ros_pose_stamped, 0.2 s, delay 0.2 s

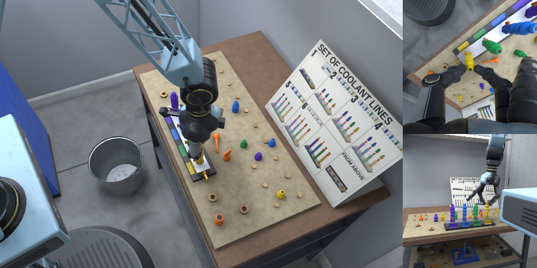R 569 -23 152, 4 5 -100, 74 67 7, 15, tips 0 -20 176, 30 114 166, 0 19 178, -30 116 164. Base. Camera 298 -450 957, 30 47 -83, 84 -54 0
pose: {position: {x: 0.5693, y: -0.0231, z: 0.1518}, orientation: {x: 0.403, y: 0.915, z: 0.031, w: 0.011}}
gripper: {position: 0.0153}
thumb: {thumb_x: 0.0000, thumb_y: -0.0198, thumb_z: 0.1760}
index: {index_x: 0.0303, index_y: 0.1142, index_z: 0.1659}
middle: {middle_x: 0.0000, middle_y: 0.0188, middle_z: 0.1785}
ring: {ring_x: -0.0303, ring_y: 0.1157, ring_z: 0.1637}
base: {forward: 0.0000, left: 0.0000, turn_left: 0.000}

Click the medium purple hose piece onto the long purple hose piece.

pose: {position: {x: 0.5847, y: 0.0052, z: 0.1826}, orientation: {x: 0.427, y: 0.903, z: 0.032, w: 0.012}}
gripper: {position: 0.0316}
thumb: {thumb_x: 0.0000, thumb_y: -0.0278, thumb_z: 0.1760}
index: {index_x: 0.0303, index_y: 0.1229, index_z: 0.1587}
middle: {middle_x: 0.0000, middle_y: 0.0257, middle_z: 0.1785}
ring: {ring_x: -0.0303, ring_y: 0.1222, ring_z: 0.1590}
